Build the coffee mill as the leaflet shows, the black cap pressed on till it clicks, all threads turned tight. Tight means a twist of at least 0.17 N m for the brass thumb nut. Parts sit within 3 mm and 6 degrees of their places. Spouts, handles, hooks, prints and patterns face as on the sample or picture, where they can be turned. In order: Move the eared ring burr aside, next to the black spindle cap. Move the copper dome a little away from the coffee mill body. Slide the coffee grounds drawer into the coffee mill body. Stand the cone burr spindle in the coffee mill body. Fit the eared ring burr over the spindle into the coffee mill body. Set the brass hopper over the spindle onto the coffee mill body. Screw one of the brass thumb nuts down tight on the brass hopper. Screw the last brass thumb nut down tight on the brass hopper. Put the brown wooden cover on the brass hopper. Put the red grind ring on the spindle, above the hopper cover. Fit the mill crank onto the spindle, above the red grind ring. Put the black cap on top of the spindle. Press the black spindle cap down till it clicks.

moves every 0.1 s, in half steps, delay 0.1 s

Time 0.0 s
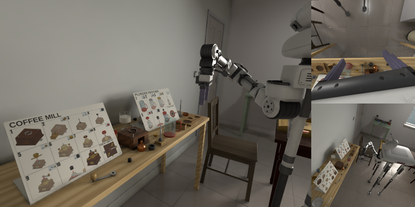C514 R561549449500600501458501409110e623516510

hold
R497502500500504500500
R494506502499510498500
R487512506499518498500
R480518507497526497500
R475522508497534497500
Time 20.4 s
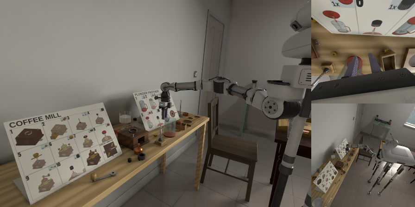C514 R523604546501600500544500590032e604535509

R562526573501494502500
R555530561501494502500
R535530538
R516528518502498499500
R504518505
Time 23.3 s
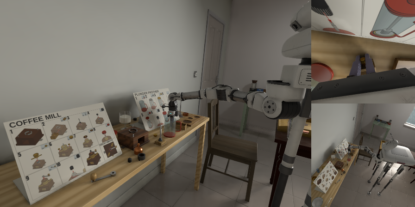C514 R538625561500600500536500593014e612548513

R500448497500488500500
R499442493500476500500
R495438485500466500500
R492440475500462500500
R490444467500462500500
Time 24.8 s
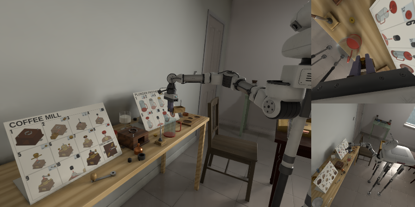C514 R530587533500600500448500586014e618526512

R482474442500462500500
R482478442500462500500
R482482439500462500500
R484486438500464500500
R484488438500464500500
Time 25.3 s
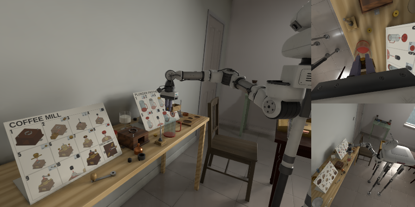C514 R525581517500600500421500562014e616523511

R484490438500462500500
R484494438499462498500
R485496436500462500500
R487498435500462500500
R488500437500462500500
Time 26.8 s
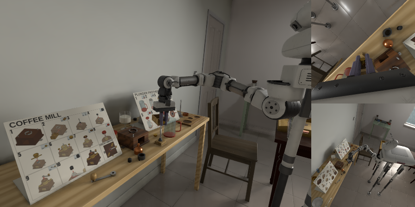C514 R515589466500600500408500460014e597527505

R492558475501462502500
R492562488500462500500
R493564498500462500500
R493564504500464503500
R495562507500464503500
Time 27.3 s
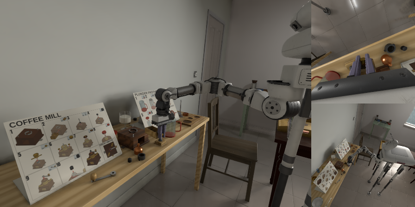C514 R513605462500600500428500430014e592536504

R496560511500464500500
R498556510500468500500
R498546504500478500500
R500532503501490502500
R498516501501496502500
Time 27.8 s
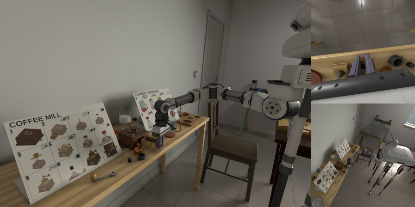C514 R512620464500600500450500413014e591545504

R500504500
hold
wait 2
R496500501
R490500503500502500500
R488500502
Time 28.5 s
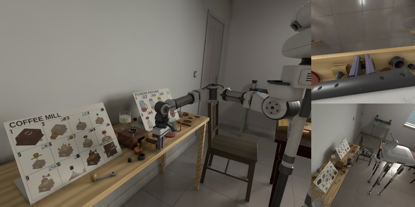C514 R512621464500600500451500413014e591546504

R490500503500502500500
R491500505
R491500505
R491500505
R494500508
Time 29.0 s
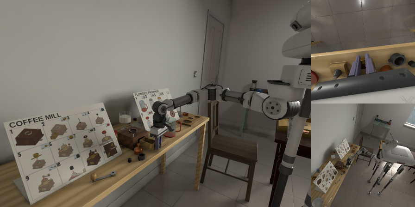C514 R509621465500600500449500414014e589546503

R495500510
R495500510
R494500508
R492500506
hold
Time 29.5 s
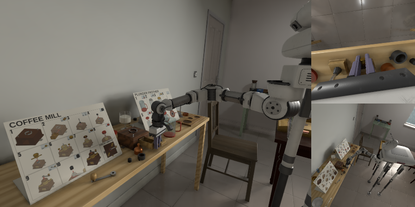C514 R507621467500600500450500414014e589546502

hold
hold
R491500502500506500500
R481500503500510500500
R473500505500512500500
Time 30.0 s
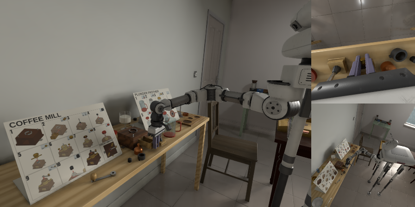C514 R505621468500600500448500415014e588546502

R467500510500512500500
R462502520
R458504528
R458504531
R458502531
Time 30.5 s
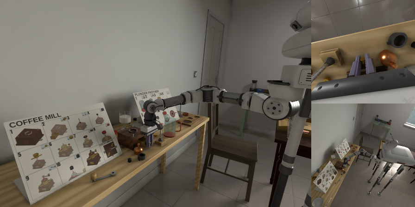C514 R496622473500600500442500418014e582548497

R465502524
R474502519
R483502514
R486502512
R487502509
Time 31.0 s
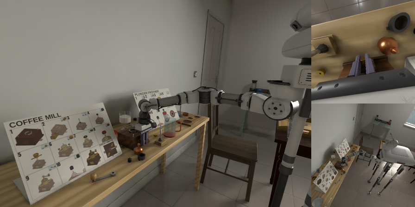C514 R488622479500600500442500418014e576549493

R488502508
R494502505
hold
hold
R500500500500500500500
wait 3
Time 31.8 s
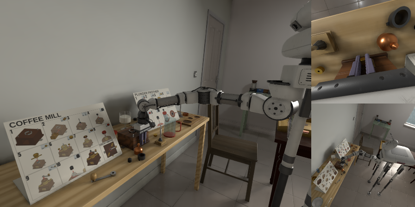C514 R486622480500600500442500418014e575549491

R500500500500500500518
hold
hold
hold
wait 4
R498486501
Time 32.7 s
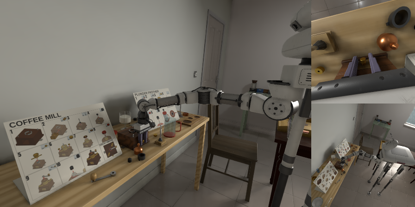C514 R486622480500600501442500418032e575549491

R498468501
R501444502500504500500
R507430499500508500497
R529430488499518498500
R552438484499526498494
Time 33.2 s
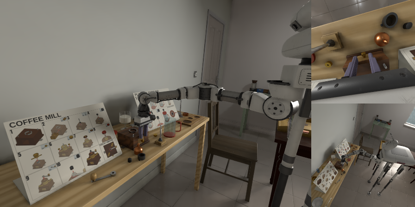C514 R488609479500600500438500421032e576544493

R569436491500532500500
R575432504500536500500
R570436530499538498500
R560444552499536498500
R549466558499532498500
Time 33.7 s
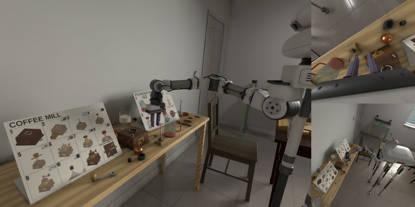C514 R506592482500600500417500445026e592532503

R539490551499526498500
R523514533499518498500
R509526516500510500500
R501520504
R500508500
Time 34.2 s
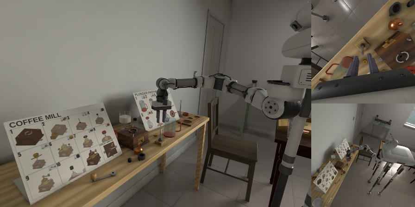C514 R513593491500600500408500461026e602531507

hold
hold
R502510499
R503522497
R502538499
R500548500
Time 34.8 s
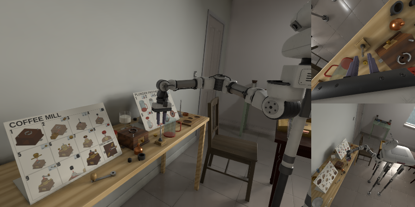C514 R513596491500600500408500460026e602532508

R500548500
R500540500500502500500
R500532500
R500524500
R500512500
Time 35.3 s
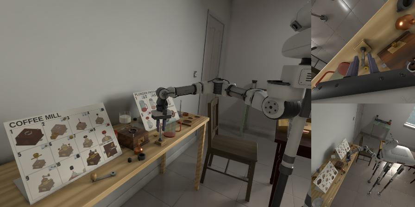C514 R513607491500600500408500461026e601538508

hold
hold
R500500500500500500474
hold
hold
hold
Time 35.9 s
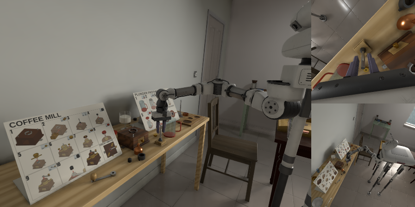C514 R513608491500600500408500461025e601539508

hold
hold
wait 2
R500486500
R502470499
R510454502
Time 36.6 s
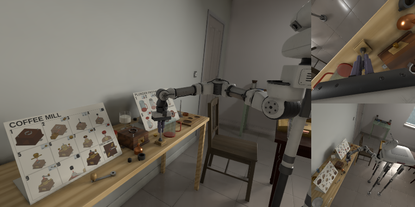C514 R513608491500600500408500461009e601538508

R524446506500498500500
R547444515
R568448521
R583454524
R587458525500498500500
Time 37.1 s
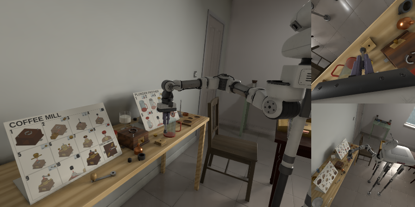C514 R523594493500600500408500461009e611530511

R589462527
R589464527500498497500
R590466528
R590468528500498500500
R583472526
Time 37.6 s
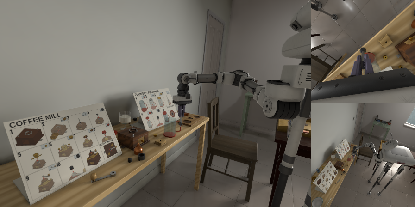C514 R547584500500600500409500459009e636524514

R572476523
R554482517
R536488511
R516494507
R504498502
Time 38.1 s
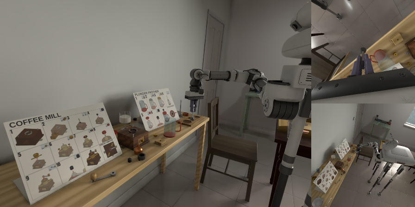C514 R565578506500600500409500459009e655523511

hold
hold
hold
B501502500
B503505499
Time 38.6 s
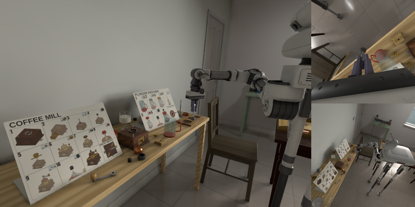C514 R565578506500600500409500459009e655522511

B506509497
B508512496
B511516496
B513519495
B515522494
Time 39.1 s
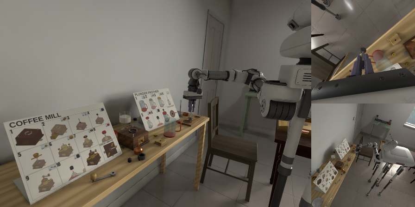C514 R560578503500600500408500460009e651522508

B517525493
B519528493
B520531492
B522533491
B524535490
